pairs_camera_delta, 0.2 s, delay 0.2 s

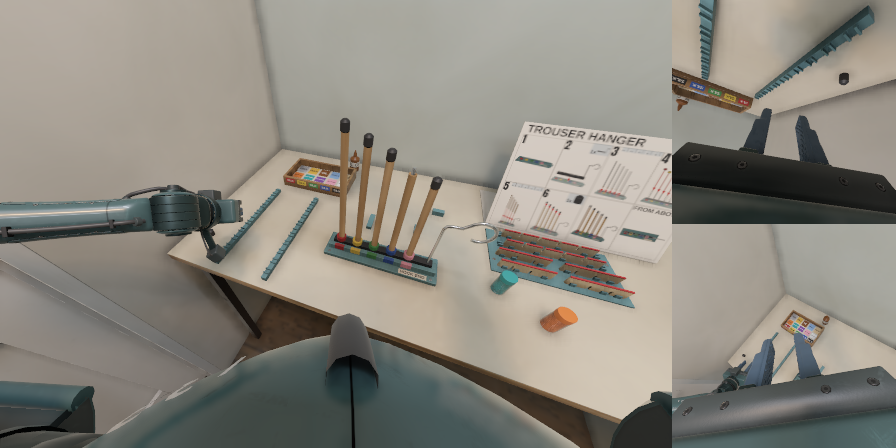R 14 -380 246, -34 -1 94, 89 -32 31, 27. L -264 -30 559, -7 -6 100, -100 6 -6, 33. Base. Head 3 46. Camera 1289, 0 -70 -72

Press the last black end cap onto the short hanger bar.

R: position x=+0 y=+0 z=+0 | L: position x=-88 y=+13 z=+43 rotation rx=+0.1 ry=+0.0 rz=+0.1 | base forward=+0 left=+0 turn_left=+0.0 | head pan=+0.2 tilt=-0.1
